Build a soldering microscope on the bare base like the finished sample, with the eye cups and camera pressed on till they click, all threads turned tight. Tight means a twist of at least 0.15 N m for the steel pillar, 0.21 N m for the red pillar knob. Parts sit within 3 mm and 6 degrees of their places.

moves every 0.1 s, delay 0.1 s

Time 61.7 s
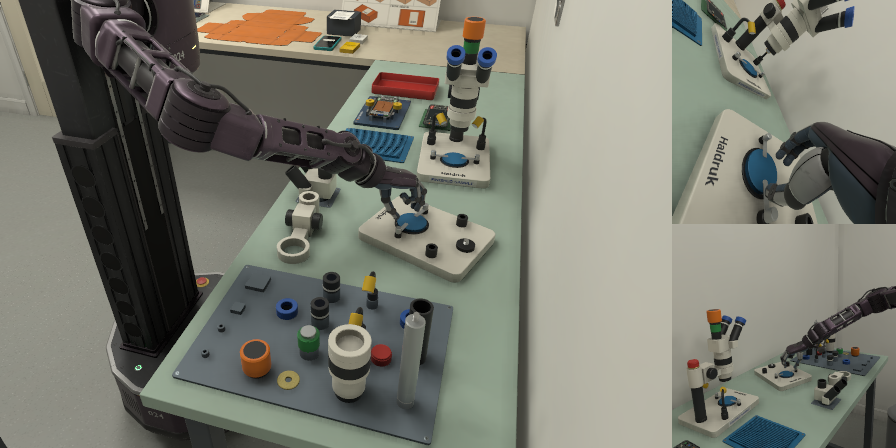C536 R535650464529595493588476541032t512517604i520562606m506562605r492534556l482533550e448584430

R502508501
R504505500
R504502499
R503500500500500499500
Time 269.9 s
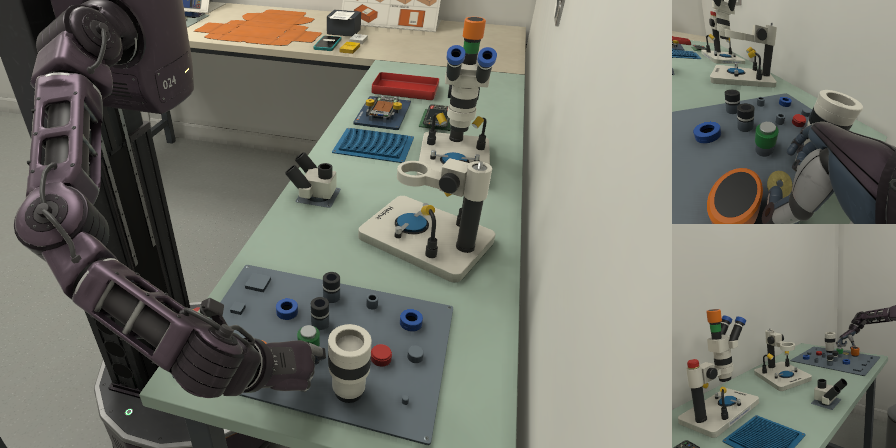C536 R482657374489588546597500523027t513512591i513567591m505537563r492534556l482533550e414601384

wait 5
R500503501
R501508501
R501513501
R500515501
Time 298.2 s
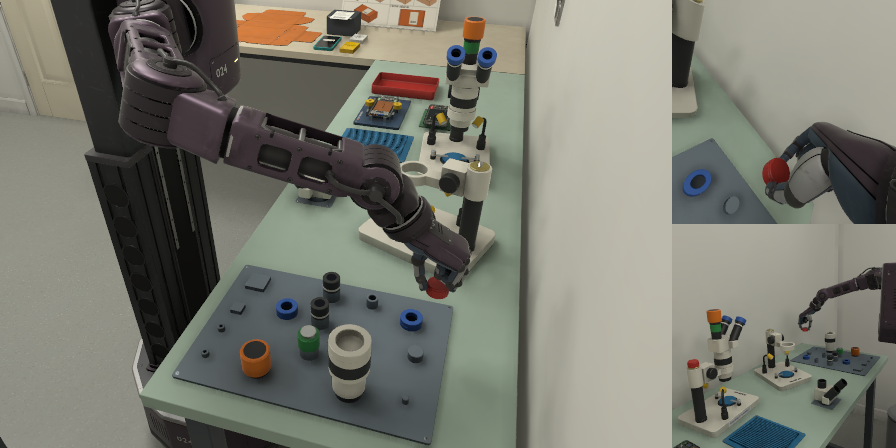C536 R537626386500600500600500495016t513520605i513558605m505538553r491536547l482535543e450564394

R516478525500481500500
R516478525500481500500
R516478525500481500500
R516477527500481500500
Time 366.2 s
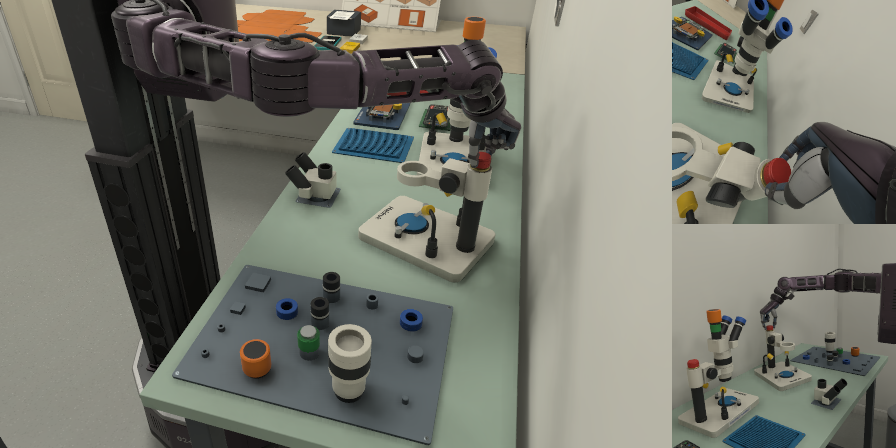C536 R563611447496600500575503566016t513519605i513558605m506538558r492535552l481534547e483565418

Rt501496500i499504500
Rt498497500i503503500
Rt491500500i510500500
Rt485504500i515496500
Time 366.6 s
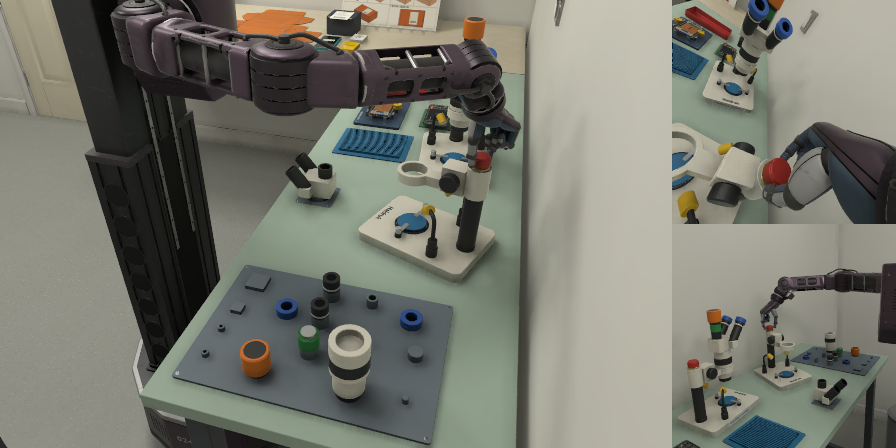C536 R563611447496600500575503566022t513516605i514563605m506538558r492535552l481534547e483565418

Rt484507500i514493500
Rt491508500i507493500
Rt501510499i500491499
Rt507512499i494489498
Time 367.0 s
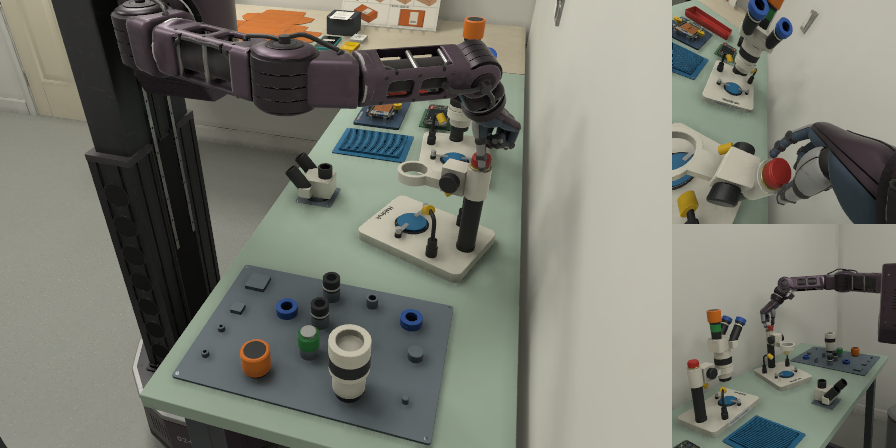C536 R563611447496600500575503566012t497522605i529556606m506538558r492535552l481534547e483565418

Rt508511499i494489498
Rt509507500i495492498
Rt509506499i494493497
Rt510506499i493493497
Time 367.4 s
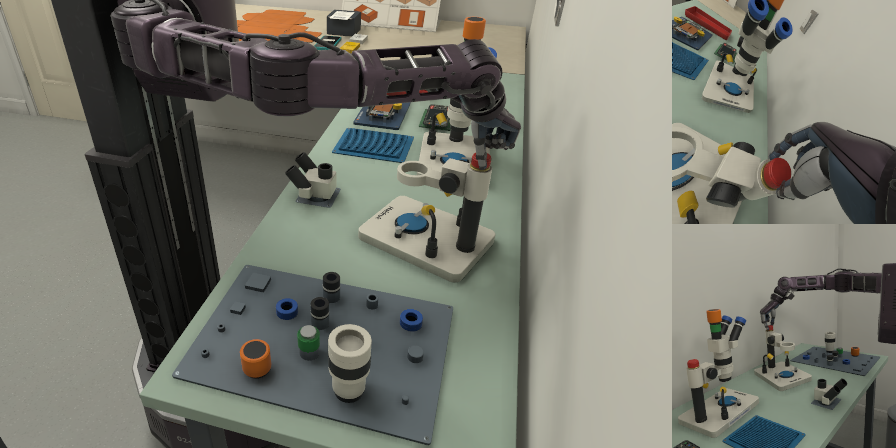C536 R563611447496600500575503566008t499525605i526553606m506538558r492535552l481534547e483565418

Rt511506498i493493497
Rt512507498i493493497
Rt512509497i493492497
Rt511510497i493491497
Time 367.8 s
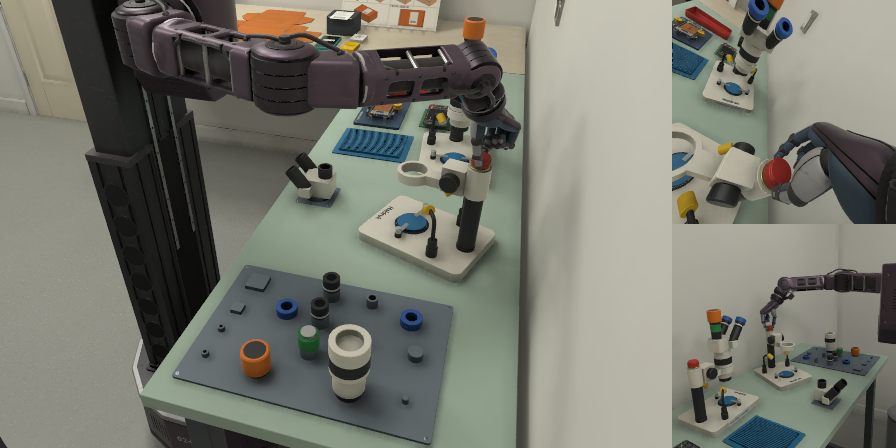C536 R563611447496600500575503566014t506521605i520557606m506538558r492535552l481534547e483565418

Rt510511498i495490498
R499499501
Rt503499500i498502500
Rt502496500i499504500
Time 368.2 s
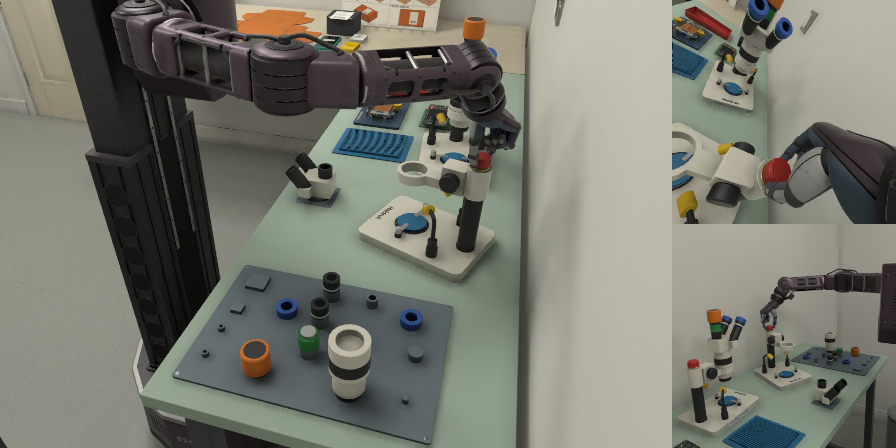C536 R563611447496600500575503566016t514519605i512559606m506538558r492535552l481534547e483565418

Rt499496500i501504500
Rt493498500i507502500
Rt486502500i513498500
Rt484506500i515494500
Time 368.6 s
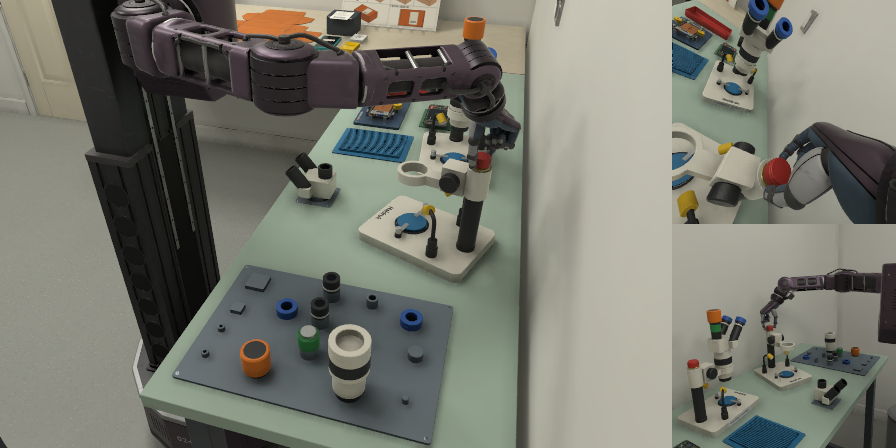C536 R563611447496600500575503566022t510516605i516563606m506538558r492535552l481534547e483565418

Rt489508499i511493499
Rt497509499i503491499
Rt505511499i496490498
Rt508511499i493489498
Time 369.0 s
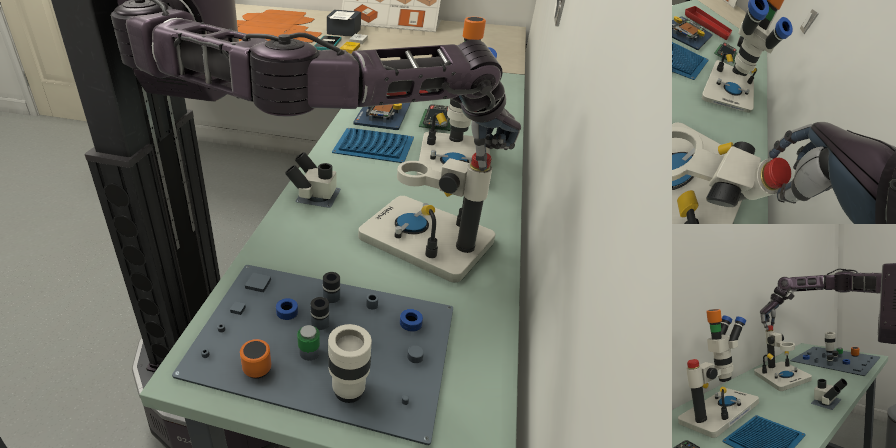C536 R563611447496600500575503566009t498524604i528554605m506538558r492535552l481534547e483565418

Rt509507500i494492498
Rt509506500
Rt510506499i495493497
Rt510507498i493493497
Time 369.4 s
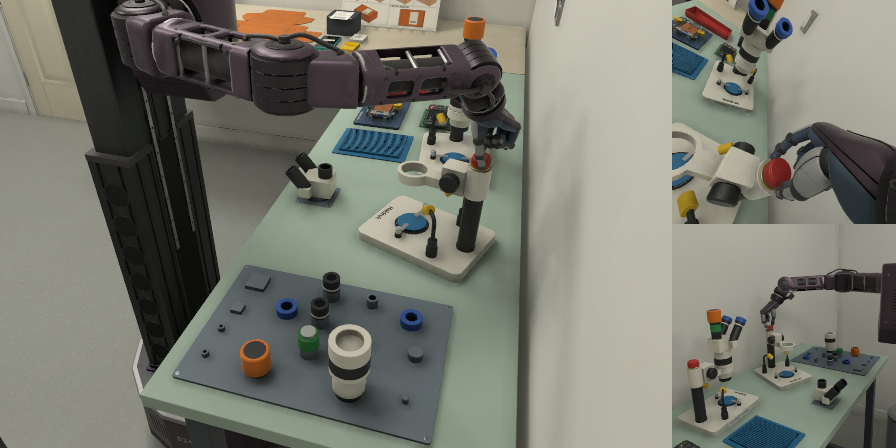C536 R563611447496600500575503566009t500524605i526554606m506538558r492535552l481534547e483565418

Rt511507498i492493497
Rt512508498i493492498
Rt511509498i493491498
Rt510510497
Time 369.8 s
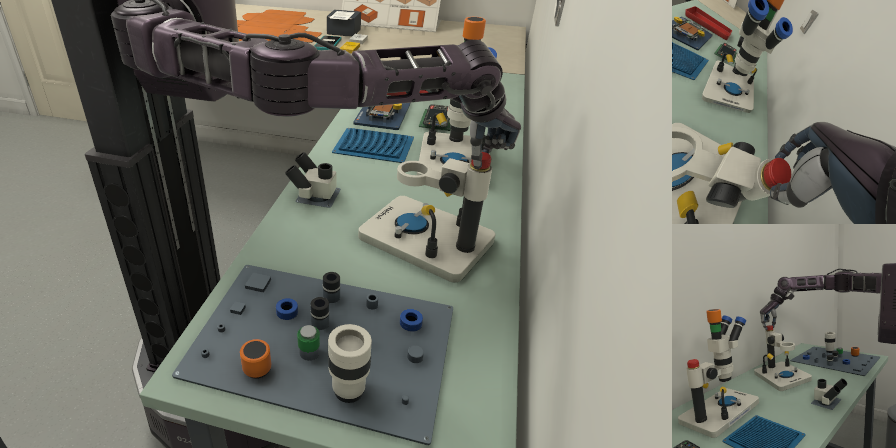C536 R563611447496600500575503566014t507520605i518557606m506538558r492535552l481534547e483565418

Rt508511497
Rt504499500i498501500
Rt502496500i498504500
Rt501496500i499504500
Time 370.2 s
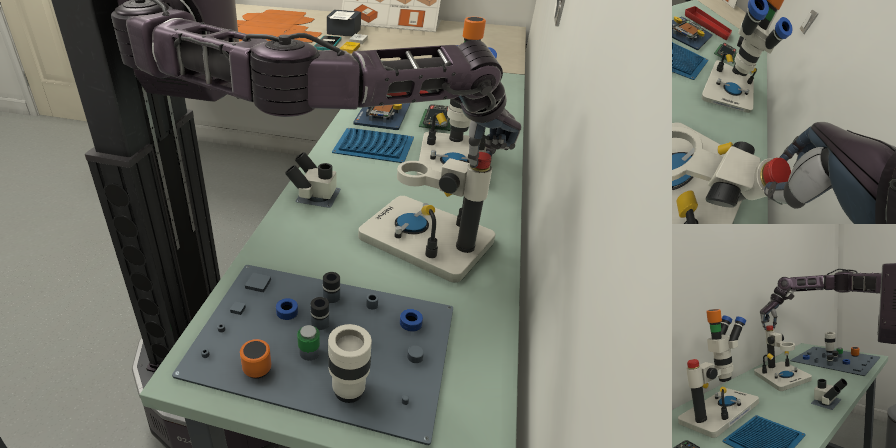C536 R563611447496600500575503566017t514518605i513559606m506538558r492535552l481534547e483565418

Rt496497500i504503500
Rt489500500i511500500
Rt484505500i515495500
Rt485507499i513493499
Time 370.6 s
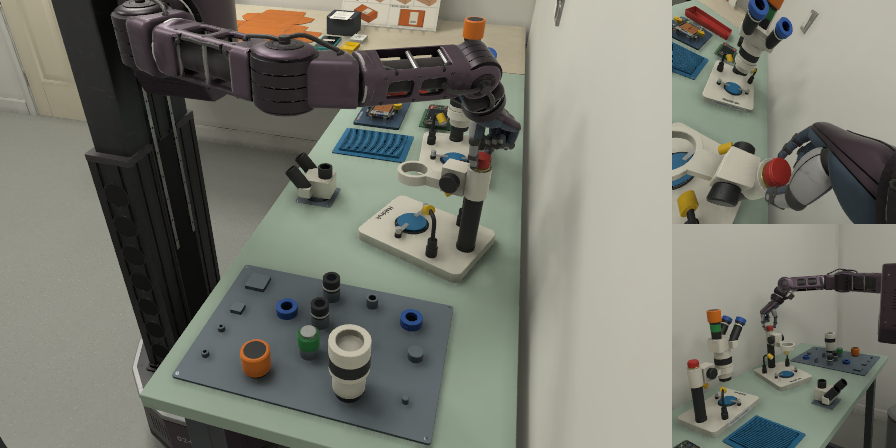C536 R563611447496600500575503566022t507516605i520562606m506538558r492535552l481534547e483565418

Rt493509499i506492499
Rt502510500i498491499
Rt508512500i494489498
Rt510508500i494491498
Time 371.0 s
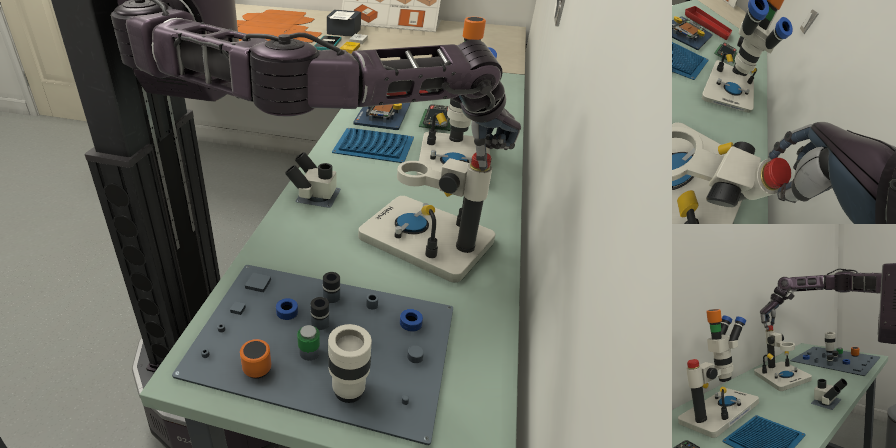C536 R563611447496600500575503566008t498525604i528553605m506538558r492535552l481534547e483565418

hold
Rt510506499i494493497
Rt510507499i493493497
Rt511507498i493493497
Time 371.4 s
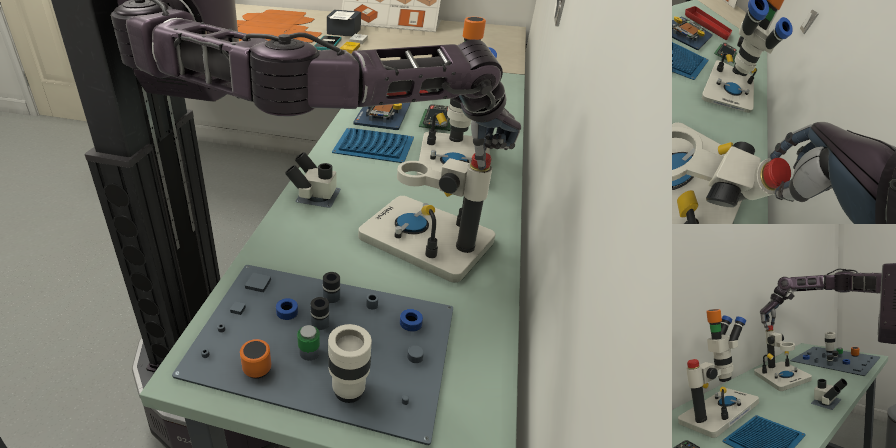C536 R563611447496600500575503566010t501524605i525554605m506538558r492535552l481534547e483565418

Rt512508498i493492497
Rt511509498i493491498
Rt511510498i494491498
Rt509511497i495490497
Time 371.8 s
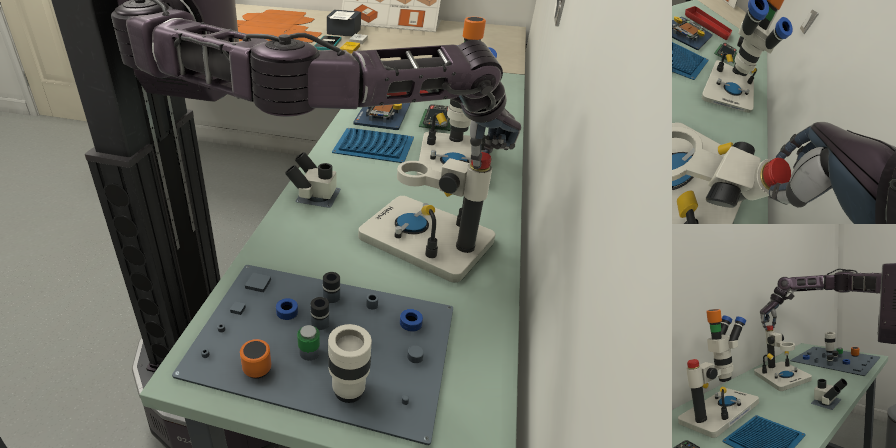C536 R563611447496600500575503566015t509520605i517558606m506538558r492535552l481534547e483565418

Rt505500499i497500499
Rt503497500i498502500
Rt501496500i499504500
Rt499497500i502503500
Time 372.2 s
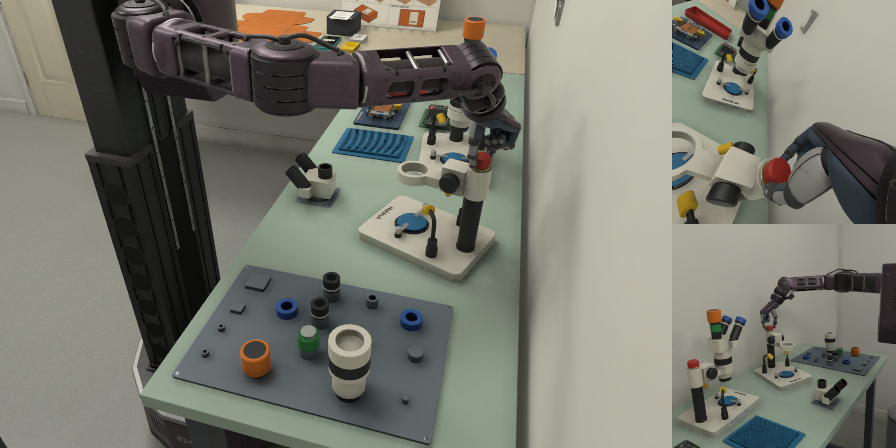C536 R563611447496600500575503566019t514518605i512560605m506538558r492535552l481534547e483565418

R499500501t492499500i508501500
Rt486503500i514497500
Rt484506500i515494500
Rt490508500i509493500
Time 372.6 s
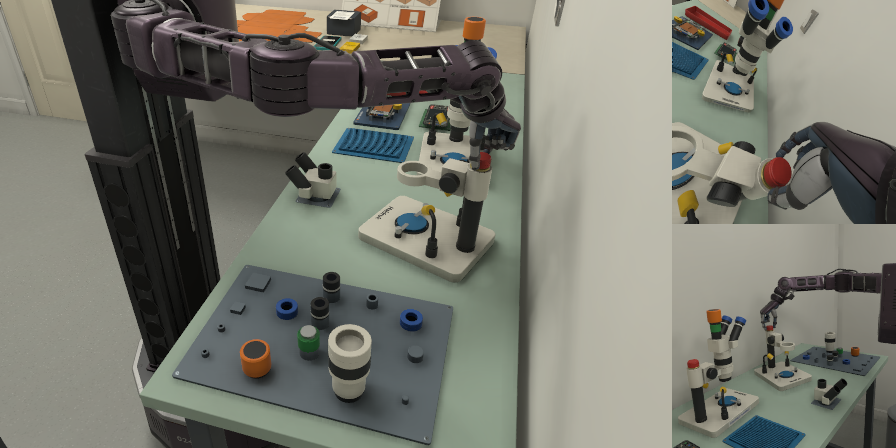C536 R563611447496600500575503566020t504517605i523561606m506538558r492535552l481534547e483565418

Rt498509499i501491499
Rt506512499i495489498
Rt508511499i494489498
Rt509507500i495492498
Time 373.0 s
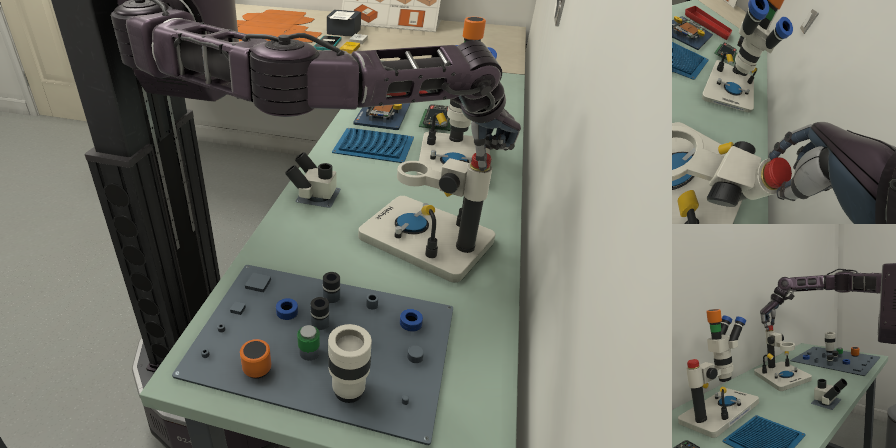C536 R563611447496600500575503566007t499525605i527553605m506538558r492535552l481534547e483565418

Ri494492498
Rt510506499i494493497
Rt511506498i493493497
Rt511507498i492492497
Rt512508497i492492497
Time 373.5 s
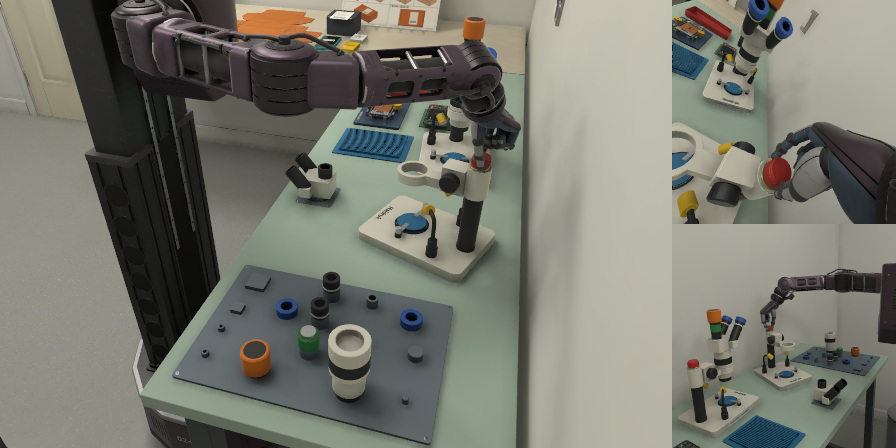C536 R563611447496600500575503566011t502523605i524555606m506538558r492535552l481534547e483565418

Rt511509497i493491497
Rt511511497i495490497
hold
Rt504499500i498501500
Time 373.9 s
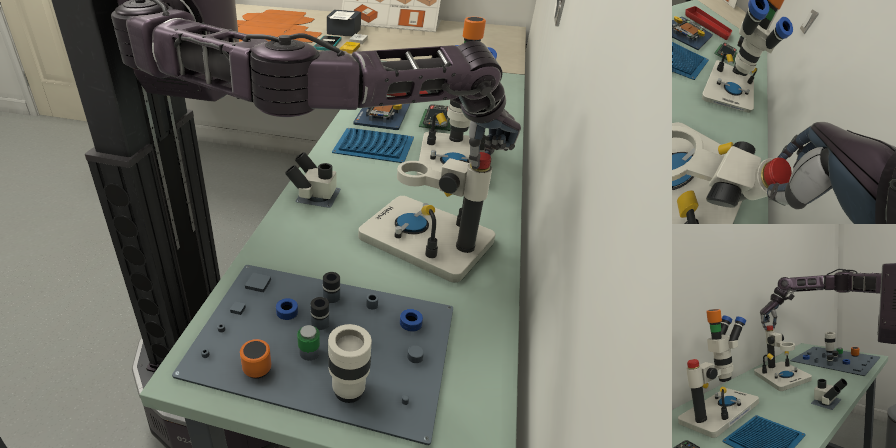C536 R563611447496600500575503566016t511519604i514559605m506538558r492535552l481534547e483565418

Rt501496500i498504500
Ri500504500
Rt494498500i505502500
Rt488501500i512498500
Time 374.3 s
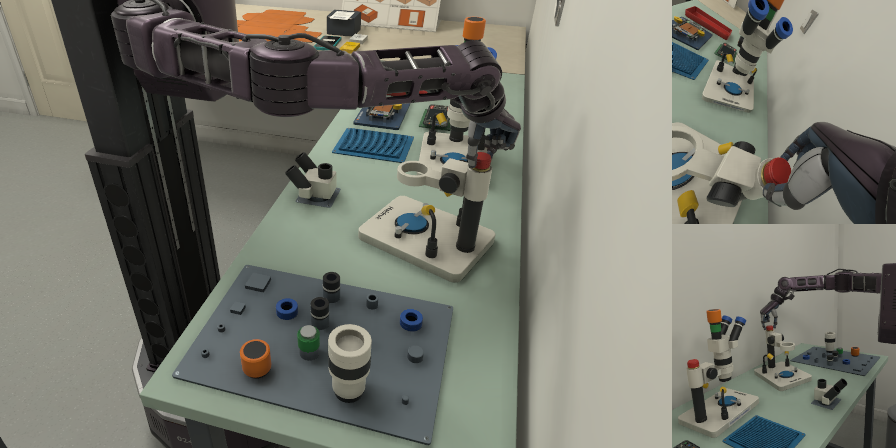C536 R563611447496600500575503566021t514516605i512562605m506538558r492535552l481534547e483565418

Rt484505500i515495500
Rt487508500i512493500
Rt495509500i505492500
Rt503511499i497490498
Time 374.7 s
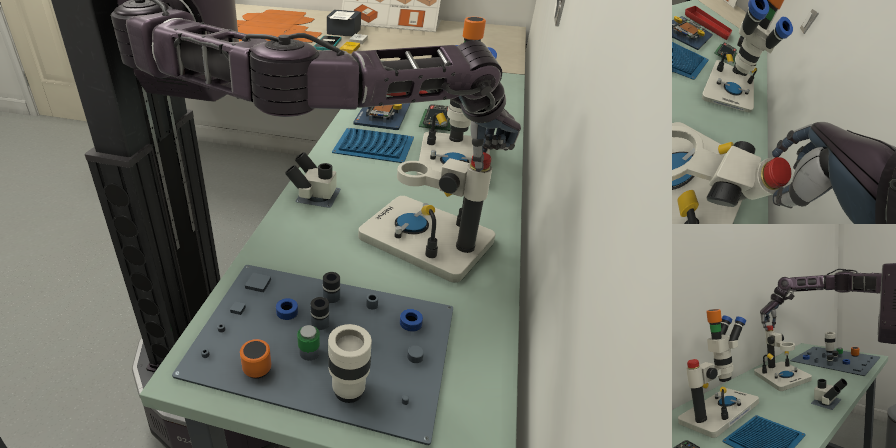C536 R563611447496600500575503566016t499519605i527558606m506538558r492535552l481534547e483565418

Rt508512499i494488498
Rt509507500i494491498
Rt509506500i494492498
Rt510506499i494493497
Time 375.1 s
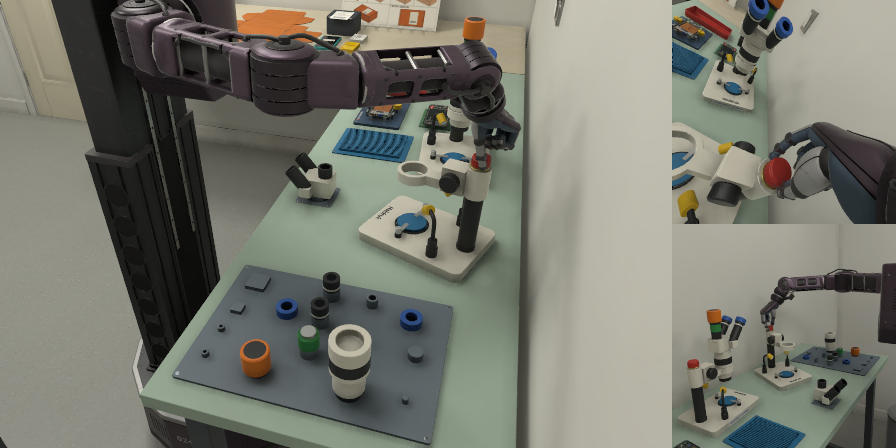C536 R563611447496600500575503566007t499526605i527553606m506538558r492535552l481534547e483565418

Rt510506498i493493497
Rt511507498i493493497
Rt512508498i493492497
Rt511509497i493491497
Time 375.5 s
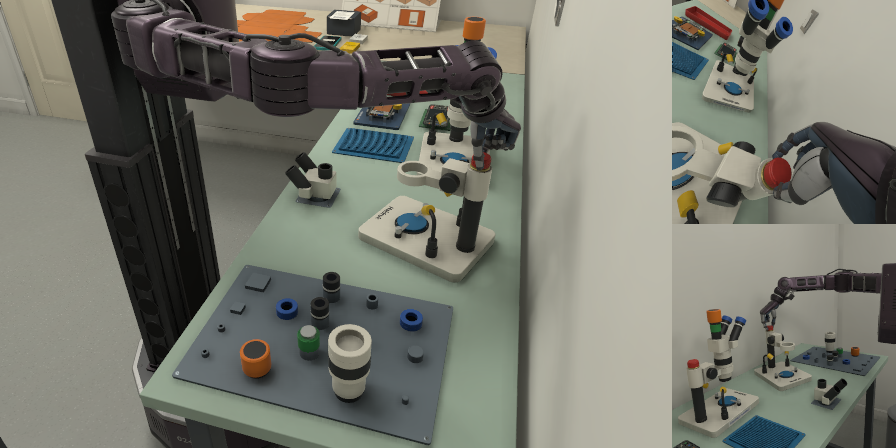C536 R563611447496600500575503566012t504522605i522556606m506538558r492535552l481534547e483565418

Rt510510497i494490497
Rt509511497
Rt504500500i497500500
Rt502497500i498503500
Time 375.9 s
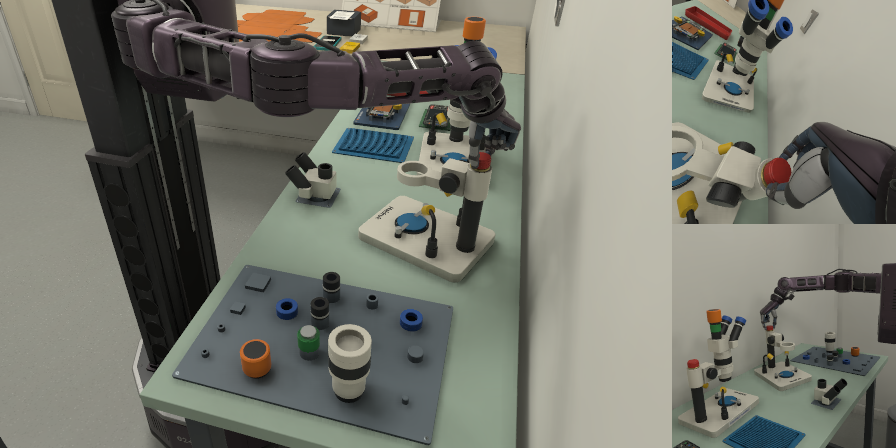C536 R563611447496600500575503566016t512519605i513558605m506538558r492535552l481534547e483565418

Rt502496500i499504500
Rt498497500i503503500
Rt490499500i509500500
Rt484504500i514496500
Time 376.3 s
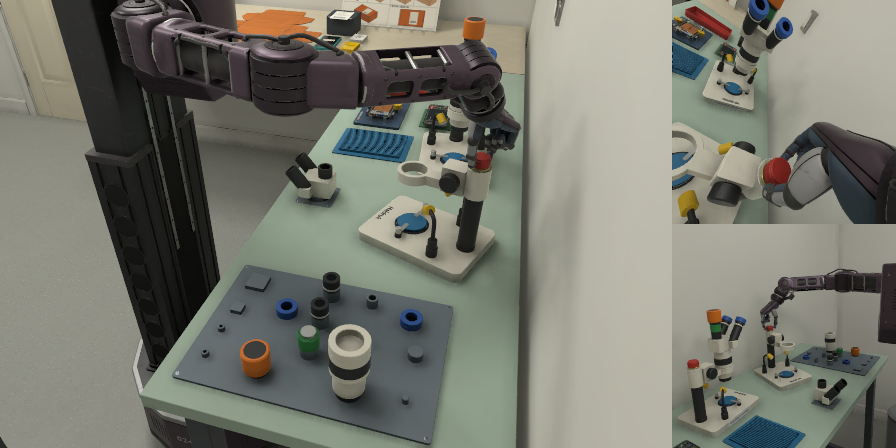C536 R562611447496600500575503566021t514516605i513562606m506538558r492535552l481534547e483565418

Rt484507500i514493500
Rt492508500i508493500
Rt501510499i500491499
Rt508512499i495489498
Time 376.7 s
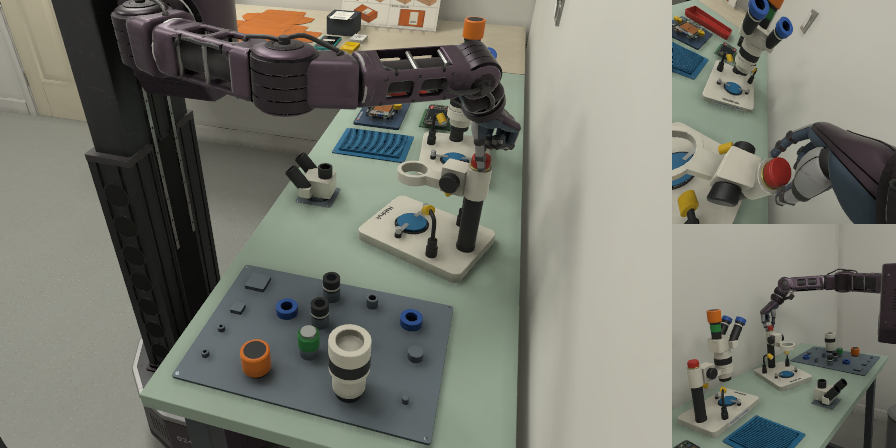C536 R563611447496600500575503566014t497521605i529557606m506538558r492535552l481534547e483565418

Rt508511499i494489498
Rt509506500i495492498
Ri494493497
Rt510506499i493493497
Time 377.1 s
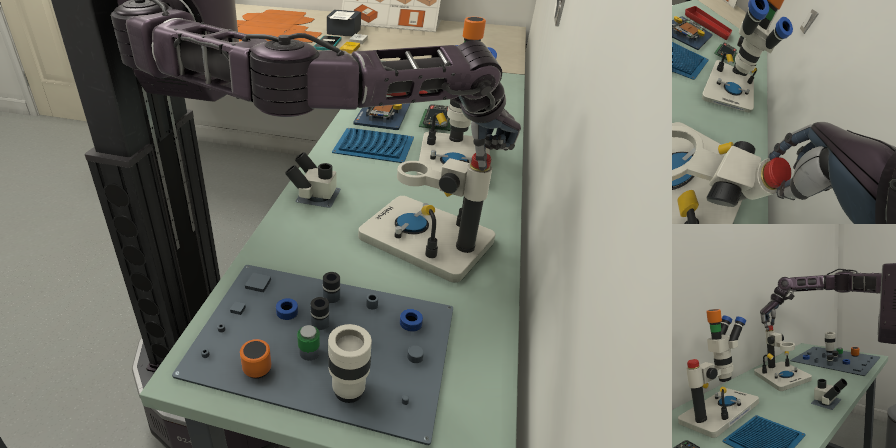C536 R563611447496600500575503566007t499525605i527553606m506538558r492535552l481534547e483565418

Rt511506498i493493497
Rt512507498i493492497
Rt512508497i493492497
Rt511509497i493491497
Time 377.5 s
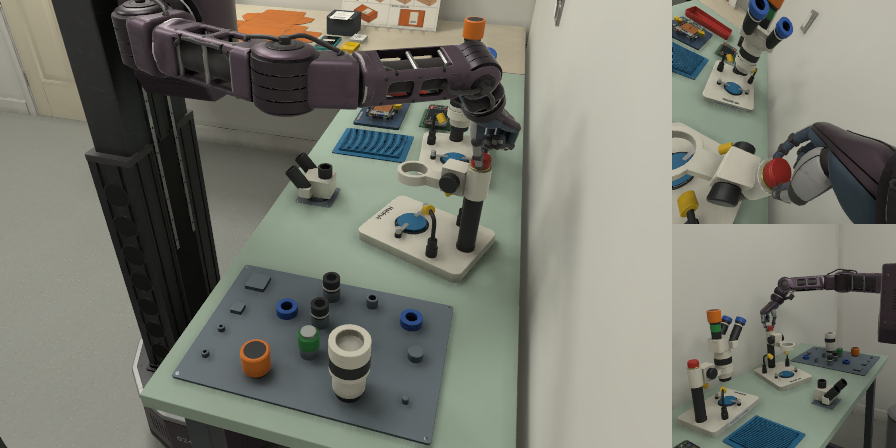C536 R563611447496600500575503566013t505521605i521556606m506538558r492535552l481534547e483565418

Rt509511497
hold
Rt503498500i498502500
Rt502496500i498505500
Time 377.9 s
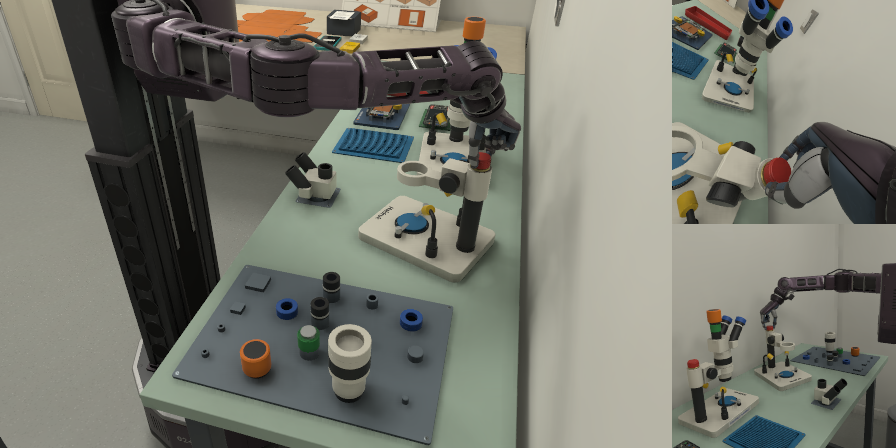C536 R563611447496600500575503566016t513520604i513558605m506538558r492535552l481534547e483565418

Rt499496500i500504500
Rt493498500i506502500
Rt486502500i513498500
Rt484506500i515494500
